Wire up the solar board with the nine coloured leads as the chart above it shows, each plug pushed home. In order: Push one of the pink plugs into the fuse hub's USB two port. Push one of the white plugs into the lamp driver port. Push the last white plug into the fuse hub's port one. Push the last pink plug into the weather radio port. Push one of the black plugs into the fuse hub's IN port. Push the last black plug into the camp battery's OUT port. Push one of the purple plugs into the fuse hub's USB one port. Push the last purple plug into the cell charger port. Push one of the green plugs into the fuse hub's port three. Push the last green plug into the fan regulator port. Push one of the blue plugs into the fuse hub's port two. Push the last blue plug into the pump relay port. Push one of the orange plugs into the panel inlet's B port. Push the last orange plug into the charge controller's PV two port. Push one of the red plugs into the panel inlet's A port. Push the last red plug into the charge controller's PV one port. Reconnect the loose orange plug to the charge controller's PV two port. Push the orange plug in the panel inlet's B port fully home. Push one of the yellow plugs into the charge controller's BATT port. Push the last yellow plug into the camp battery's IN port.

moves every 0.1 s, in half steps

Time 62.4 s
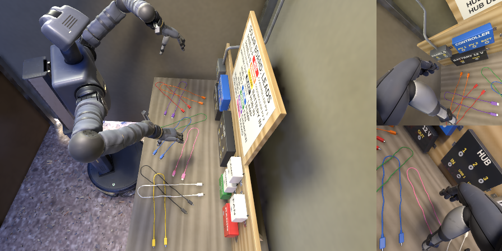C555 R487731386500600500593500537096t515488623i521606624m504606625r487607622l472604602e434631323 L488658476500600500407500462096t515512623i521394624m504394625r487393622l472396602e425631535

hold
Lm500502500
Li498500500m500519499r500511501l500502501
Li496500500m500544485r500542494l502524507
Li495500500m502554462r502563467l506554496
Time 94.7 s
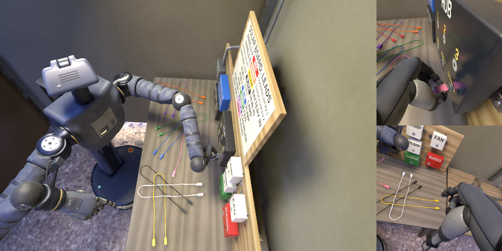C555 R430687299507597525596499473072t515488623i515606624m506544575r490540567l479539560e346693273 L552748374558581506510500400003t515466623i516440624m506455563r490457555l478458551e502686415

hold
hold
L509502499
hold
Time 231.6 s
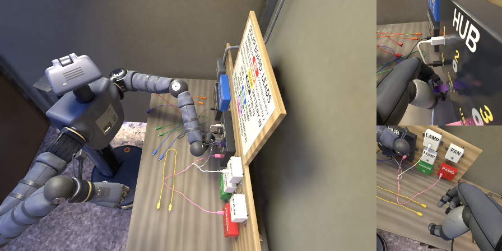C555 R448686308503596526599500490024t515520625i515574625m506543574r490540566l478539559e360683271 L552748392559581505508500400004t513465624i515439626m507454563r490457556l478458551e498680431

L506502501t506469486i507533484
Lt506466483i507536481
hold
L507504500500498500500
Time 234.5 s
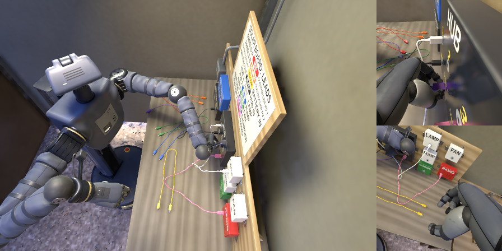C555 R448686308503596526599500489024t515520625i515574625m506543574r490540566l478539559e360683271 L555747391558581511519500402000t510459622i516434627m506454563r490457556l478458551e497684425

hold
hold
L500500500500500500500
hold
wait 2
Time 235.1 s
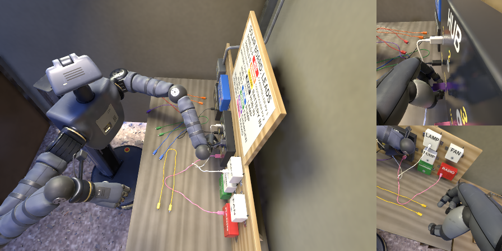C555 R448686308503596526599500490024t515520625i515574625m506543574r490540566l478539559e360683271 L555747391558581511519500402000t510459622i516434627m506454563r490457556l478458551e497684425

Lt505482493i503525491
Lt501497499i500505499
Lt500501500i500499500
Lt500502500i500497500
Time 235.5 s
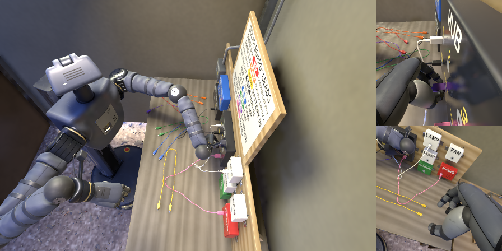C555 R448686308503596526599500490024t515520625i515574625m506543574r490540566l478539559e360683271 L555747391558581511519500402003t510462623i516432627m506454563r490457556l478458551e497684425

Lt500503500i500497500
Lt501508500i499496499m500501502r500501501l500501501
Lt503516501i499491499m500501505r500501502
Lt504514501i499495499m500500506r500502506l501502505
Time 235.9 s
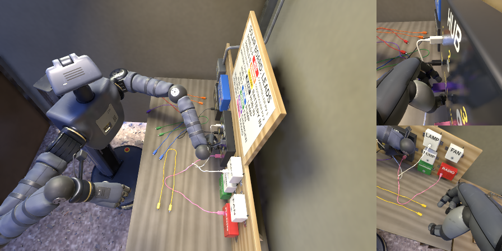C555 R448686308503596526599500490024t515520625i515574625m506543574r490540566l478539559e360683271 L555748391558581511519500402017t511473623i515425626m506455566r490458557l478459552e497684425

Lt504510501i500498499m500500506r500501504l501501504
Lt504507501m500501505r500501506l501501506
L503500501t505506502i500501500m500501504r500501505
Lt506506501m500501503r500501503l500501503
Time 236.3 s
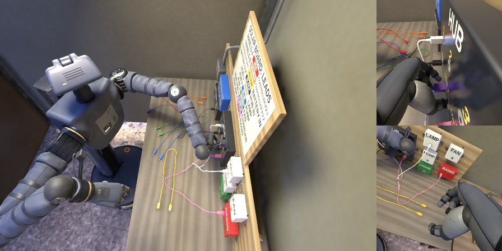C555 R448686308503596526599500490024t515520625i515574625m506543574r490540566l478539559e360683271 L554748391558581511519500402022t512477624i515425625m506456573r490460565l479461558e497684426

L498492501t506506501r500500502
L487476502t507507501r500500501l500500501
L463456502498500501500
L431442504499502506500
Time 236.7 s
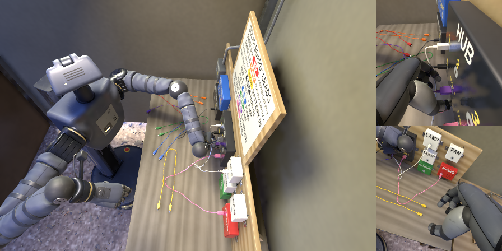C555 R448687308503596526599500490024t515520625i515574625m506543574r490540566l478539559e360683271 L549741392557581510519499402028t518484625i515426626m506457574r490460566l478461559e497679428

L409430511499508510500t498498500
L406416521498520511500t497496500e494418564
L416406533499534513500e473384572
L434400545500548512500e457372588
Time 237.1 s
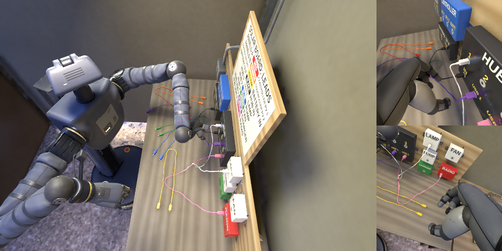C555 R448687308503596526599500490024t515520625i515574625m506543574r490540566l478539559e360683271 L530723396552585499499499400024t516481625i515426626m506457574r490460566l478461559e495661441

L447398554502558511500
L455402556504564509500
L464408555504564509500
L467418552505564508500
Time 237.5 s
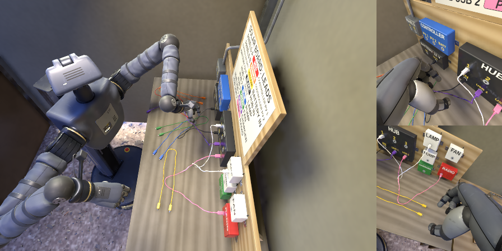C555 R448686308503596526599500490024t515520625i515574625m506543574r490540566l478539559e360683271 L522705405543588481459500409024t516480625i515426626m506457574r490460566l478461559e486644468

L468426550505564508500
L468434550504566507500
L471442550506566506500
L473452551508564505500
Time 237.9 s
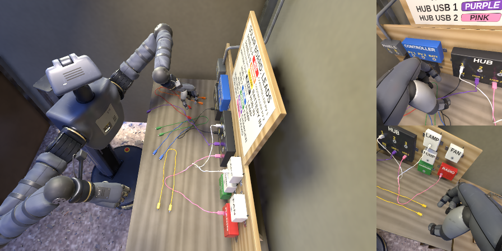C555 R448686308503596526599500490024t515520625i515574625m506543574r490540566l478539559e360683271 L513689417523591466418500443024t516480625i515426626m506457574r490460566l478461559e476648496

L475462550508564505500
L476470547509566503500
L477476546508566502500
L479484545508566502500
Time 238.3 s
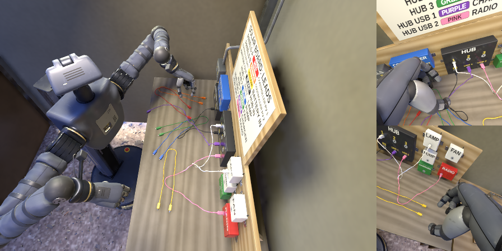C555 R448686308503596526599500490024t515520625i515574625m506543574r490540566l478539559e360683271 L507683427504594465401500488024t516480625i515426626m506457574r490460566l478461559e468662515

L479494545507566500500
L479504545509566499500
L481510544509564499500
L481514541508562497500
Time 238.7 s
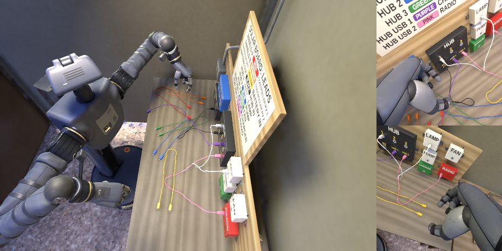C555 R448686308503596526599500490024t515520625i515574625m506543574r490540566l478539559e360683271 L502684437490596472406500535024t516480625i515426626m506457574r490460566l478461559e462677525

L482514535507556496500
L487512528505542497500
L493508519503526498500
L498504508502512499500
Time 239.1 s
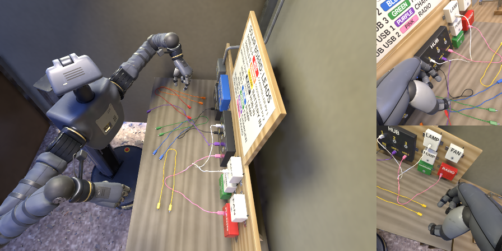C555 R448686308503596526599500490024t515520625i515574625m506543574r490540566l478539559e360683271 L500686442485597478418501558024t516480625i515426626m506457574r490460566l478461559e458683528

L498500501
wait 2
L500500500
hold
B500500504
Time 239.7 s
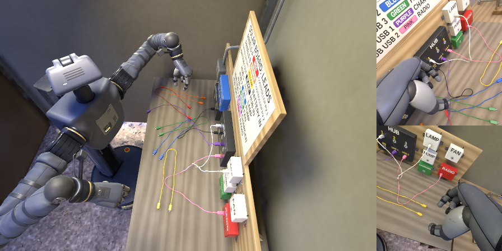C555 R448686308503596526599500490024t515520625i515574625m506543574r490540566l478539559e360683271 L500686442485597479419501559024t516480625i515426626m506457574r490460566l478461559e458684528

B500500515
B500500528
R502500503 L501500504 B500500540
B500500551
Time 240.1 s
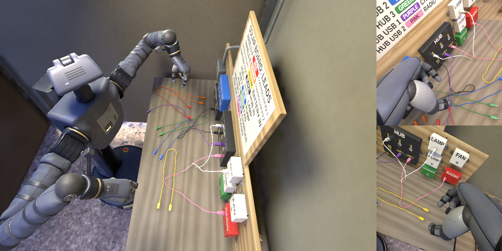C555 R455687313501596527600500497024t515520625i515574625m506543574r490540566l478539559e370683270 L497686450487597478415500553024t516480625i515426626m506457574r490460566l478461559e450684533

B500500561
L498500501 B500500568
L498500501 B500500573
B500500576
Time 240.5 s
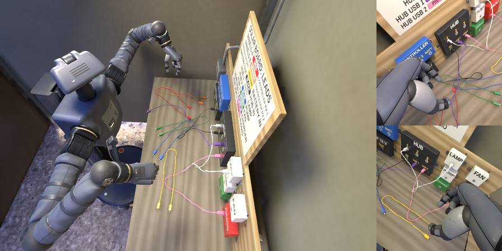C555 R473687329496596526599500516024t515520625i515574625m506543574r490540566l478539559e397683270 L487686472491597476406501535024t516480625i515426626m506457574r490460566l478461559e424684544

R501498502 B500500578
B500500577
B500500575
B500500569
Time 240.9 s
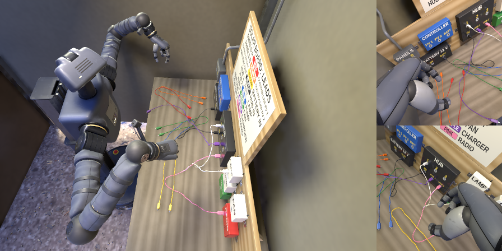C555 R489686351490596524592500538024t515520625i515574625m506543574r490540566l478539559e429683277 L470687494497597474401501513024t516480625i515426626m506457574r490460566l478461559e392684549

B500500563
R499500498 B500500554
B500500544
B500500531
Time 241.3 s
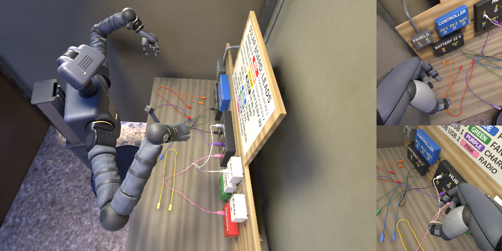C555 R497686370486596522585500553024t515520625i515574625m506543574r490540566l478539559e451683286 L454687507502597474400501496024t516480625i515426626m506457574r490460566l478461559e369684549

B500500519
R499500496 L502500496
hold
hold
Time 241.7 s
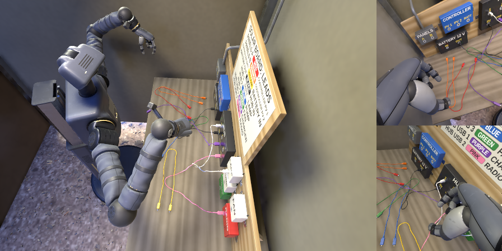C555 R498686373485596522583500556024t515520625i515574625m506543574r490540566l478539559e455683288 L451687509502597474400501493024t516480625i515426626m506457574r490460566l478461559e364684548

hold
hold
R501500502500502500500
R505506504497514499500
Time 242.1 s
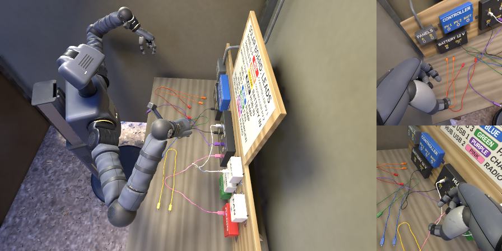C555 R498686373485596522583500556024t515520625i515574625m506543574r490540566l478539559e454683288 L451687509502597474400501493024t516480625i515426626m506457574r490460566l478461559e364684548

R510514508495528496500
R516522513490542495500
R521528517488554496500
R524532522486560497500
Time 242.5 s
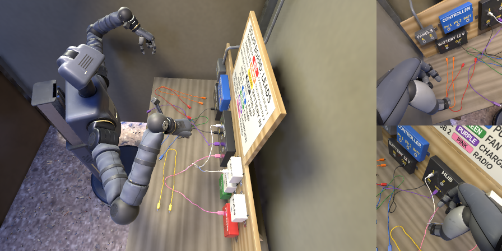C555 R502691375494598519596501529024t515520625i515574625m506543574r490540566l478539559e458680290 L451686509502597474400501493024t516480625i515426626m506457574r490460566l478461559e364684548

R524532522486562497500
R524532522486564497500e551438553
R522534524487564499500e553432566
R517532527489564502500
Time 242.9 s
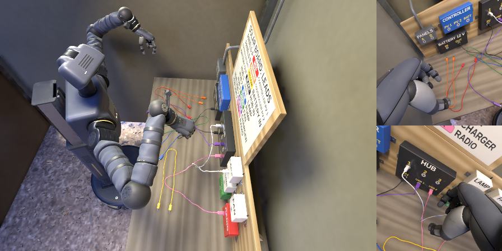C555 R507698380502600510599500483024t515520625i515574625m506543574r490540566l478539559e468667301 L451687509502597474400501493024t516480625i515426626m506457574r490460566l478461559e364684548

R514532532492566503500
R507534536493566504500e545432595
R502534537495564503500e527418600
R495532537498566501500e514418603
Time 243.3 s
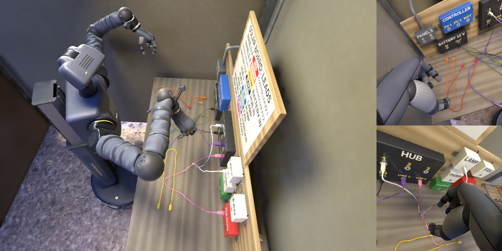C555 R509706387502600503579501439024t515520625i515574625m506543574r490540566l478539559e478653321 L452687509502597474400501493024t516480625i515426626m506457574r490460566l478461559e364684548

R490532540500566500500e519444602
R485532543501566497500e523468602
R483534547501564497500e514470603
R479536549502564496500e511478598
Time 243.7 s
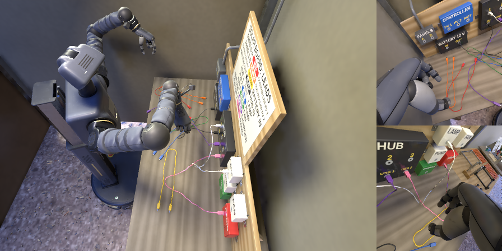C555 R506713396504600502542500409024t515520625i515574625m506543574r490540566l478539559e481643343 L452687509502597474400501493024t516480625i515426626m506457574r490460566l478461559e364684548

R477534549502566496500e514494591
R475534550502566496500
R477534549501564494500
R478534550501564494500
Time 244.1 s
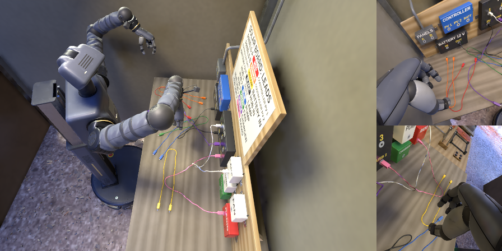C555 R501720407509600499494500400024t515520625i515574625m506543574r490540566l478539559e485644361 L451687509502597474400501493024t516480625i515426626m506457574r490460566l478461559e364684548

R478534550499564496500
R478534550499564496500
R478534550499564496500
R478534550499564496500
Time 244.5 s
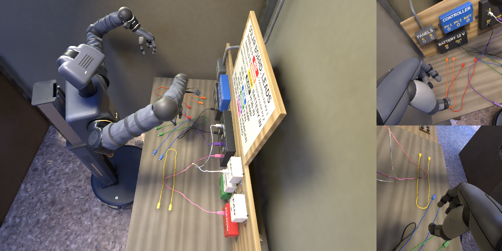C555 R497727416511599494454500411024t515520625i515574625m506543574r490540566l478539559e487650375 L451687509502597474400501493024t516480625i515426626m506457574r490460566l478461559e364684548

R476534551499564496500e519544533
R473534554497564495500e520550527
R469534556495564496500e519552526
R464534559492564495500e515548526
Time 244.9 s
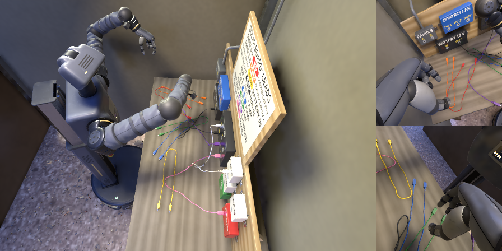C555 R491735429509599485415500448024t515520625i515574625m506543574r490540566l478539559e491659382 L452687509502597474400501493024t516480625i515426626m506457574r490460566l478461559e364684548

R461532561490564495500e513550527
R456534564487564494500e509548532
R451534568486562497500e502542537
R446534571484562498500e497538540
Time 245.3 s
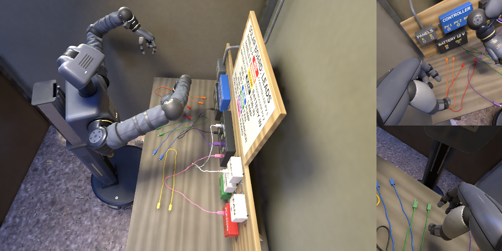C555 R481742442502596472400500492024t515520625i515574625m506543574r490540566l478539559e493669389 L451687509502597474400501493024t516480625i515426626m506457574r490460566l478461559e364684548

R444534572481562500500e498546537
R441534574481562503500e502562532
R439534575480560506500e503574522
R438534574481560508500e502578518
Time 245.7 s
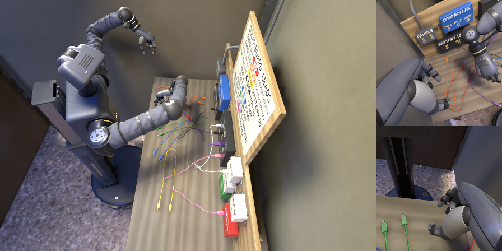C555 R468749458485590460407501537024t515520625i515574625m506543574r490540566l478539559e492682397 L451687509502597474400501493024t516480625i515426626m506457574r490460566l478461559e364684548

R440536573482560509500e500580512
R446542571483558514500e495590515
R459546565482550516500e487596520
R484550549482532516500e476590525
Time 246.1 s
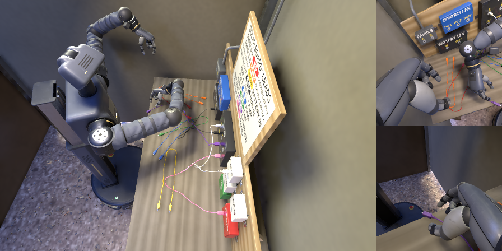C555 R456756471462583459427501568024t515520625i515574625m506543574r490540566l478539559e491701401 L451687509502597474400501493024t516480625i515426626m506457574r490460566l478461559e364684548

R504546528485514514500e470572527
R506530513494504509500
hold
hold
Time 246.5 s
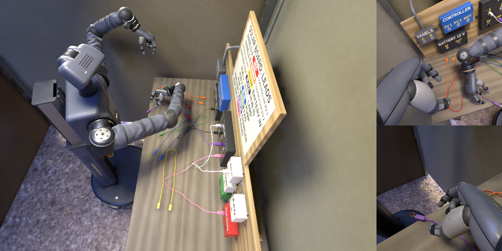C555 R456764477450575456434501576024t515520625i515574625m506543574r490540566l478539559e486711406 L451687509502597474400501493024t516480625i515426626m506457574r490460566l478461559e364684548

hold
R486512485500498500500t500504500i500496500e506514484
R470524472500496500500t500505500i500495500e509530470
R460532464499494498500t500505500i500495500e506544465
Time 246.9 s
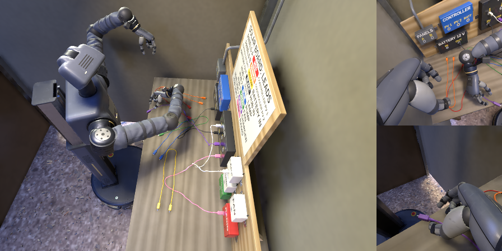C555 R452766474451575456433501575019t515523625i515572625m506543574r490540566l478539559e487714402 L451687509502597474400501493024t516480625i515426626m506457574r490460566l478461559e364684548

R463534465501494497500t500504500i500495500e501550468
R472536475t500504499e496548479
R487532487500498500500t501512497i502488497m500500498r500501498l501500498e492534488
R495518496t500503499i500497499m500501500r499500500l501500500
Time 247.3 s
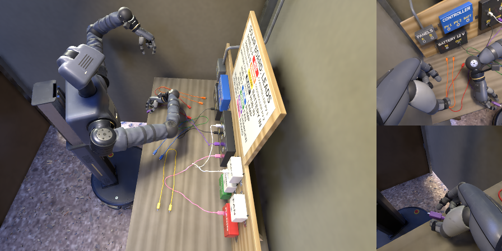C555 R447773468453576454431501573009t515530624i516565625m506543574r490540565l479539559e487723398 L451687509502597474400501493024t516480625i515426626m506457574r490460566l478461559e364684548

Rt501506499i501494499m500500498r500500499l500500499
Rt499493502i499505502m500500501r500500501l500500501
R499502498t498493502
Rt498491502
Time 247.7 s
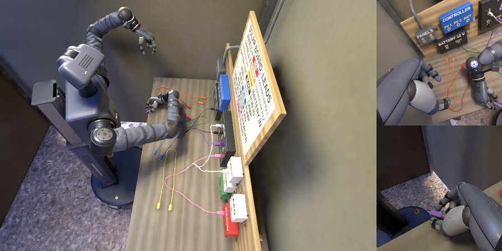C555 R446774468453576454431501572008t517531624i516565625m506543573r490540565l479539559e486723398 L451687509502597474400501493024t516480625i515426626m506457574r490460566l478461559e364684548

Rt498501501i500495500
Rt498504501
R501506497t498505500i500494500
Rt498506500i500494500
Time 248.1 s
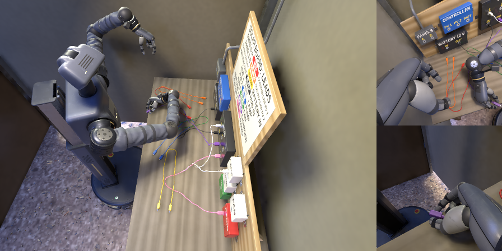C555 R447774468454576454431502572005t517532625i516560626m506543574r490540566l479539559e487723398 L451687509502597474400501493024t516480625i515426626m506457574r490460566l478461559e364684548

Rt498507499i501494500
R497506499t497507499i501494500
Rt498510497i502492497
Rt499522492i504480491m500500497r500500498l500500498
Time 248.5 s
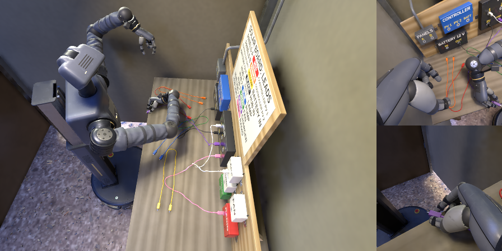C555 R447774468454576454431502572002t518533626i516557626m506543574r490540566l479539559e486723398 L451687509502597474400501493024t516480625i515426626m506457574r490460566l478461559e364684548

Rt501532485i506471484r500500497
Rt500534484i502469483m500500497r500500497l501500497
Rt501534484i500469483m500500497r500500497
Rm500500497r500500497l501501498
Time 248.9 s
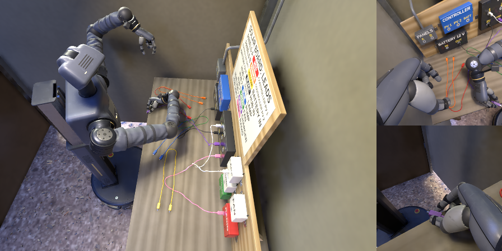C555 R447774468454576454431502572000t519535625i516556625m506543570r490540562l479540556e486723398 L451687509502597474400501493024t516480625i515426626m506457574r490460566l478461559e364684548

Rm500500497r500500497l500500498
R498496501501496502500m500500497r500500497l500500498
R501470504501488502500
R504440502500476500500t501532485i506470484m500500497r500501497l500501498
